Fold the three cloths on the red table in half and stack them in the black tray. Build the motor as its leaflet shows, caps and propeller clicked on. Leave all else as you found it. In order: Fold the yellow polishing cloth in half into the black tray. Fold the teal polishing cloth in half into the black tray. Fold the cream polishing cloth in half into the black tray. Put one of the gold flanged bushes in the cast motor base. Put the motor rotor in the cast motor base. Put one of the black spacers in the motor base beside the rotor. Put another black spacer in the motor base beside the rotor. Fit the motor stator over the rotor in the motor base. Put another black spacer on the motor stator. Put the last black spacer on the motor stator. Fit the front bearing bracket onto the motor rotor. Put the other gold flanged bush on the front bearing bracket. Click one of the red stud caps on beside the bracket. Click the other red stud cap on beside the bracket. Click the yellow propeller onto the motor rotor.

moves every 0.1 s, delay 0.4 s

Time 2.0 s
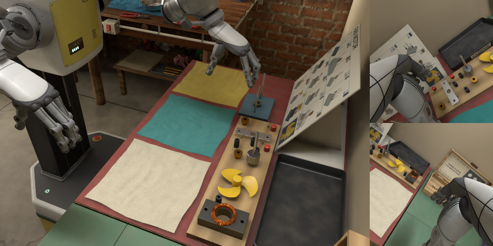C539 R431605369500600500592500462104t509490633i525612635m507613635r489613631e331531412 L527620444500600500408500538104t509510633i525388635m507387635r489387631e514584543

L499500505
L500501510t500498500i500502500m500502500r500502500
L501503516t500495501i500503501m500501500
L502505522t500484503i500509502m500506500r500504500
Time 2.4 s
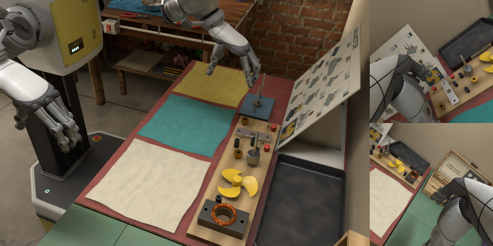C539 R431605369500600500592500462104t509490633i525612635m507613635r489613631e331531412 L527620445500600500408500538104t509510633i525388635m507387635r489387631e514584543

L502507528499500500500t500499500i500502500m500503500r500502500
L502508533t500492501i500505501r500505500
L502510538499500501500t500475500i499513502m500507501
L503511543t500502499i500500499m500503500e505507540
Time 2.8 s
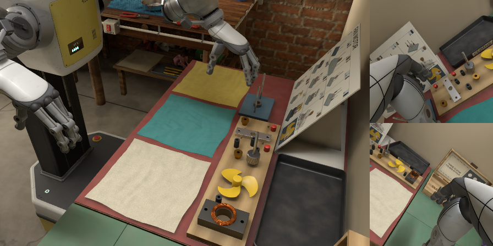C539 R431605369500600500592500462104t509490633i525612635m507613635r489613631e331531412 L527621448500600500408500538103t509508634i525390635m506389635r489388631e515585546

L503511545t499506498i500498498m500504500r500504500
L503511545t498512498i501494498m500503500r500505500
L502512544499500501500t500501499i500502499m500504500r500505500
L503512545t500494501i500504501m500502500r500505500
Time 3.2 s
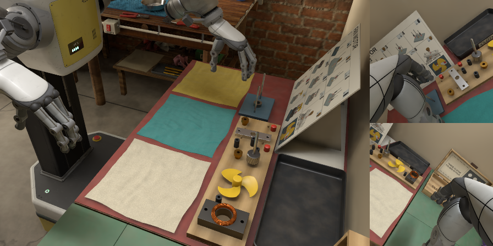C539 R431605369500600500592500462104t509490633i525612635m507613635r489613631e331531412 L528625461500600499408501538084t511495636i525397637m506393636r489393631e518589559

L503512545t501474499i499515501m500507499r500504500
L503512545500500501500t500499500i500501500m500502500e493505547
L503512545499500501500t500502499i500501499m500505500r500504500e489502548
L503512545t499507499i501499499m500505500r500505500
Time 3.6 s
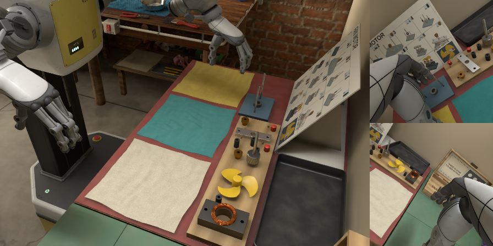C539 R431605369500600500592500462104t509490633i525612635m507613635r489613631e331532411 L530630481499600497408501538084t511498634i525398635m506399636r489399631e519593578

L503512545t500499500m500505500r500505500
L503512545500500501500t501497500i500505500m500505500r500505500
L503512544499500501500t501496500i500505500m500505500r500505500
L503512544i500505500m500505500r500505500
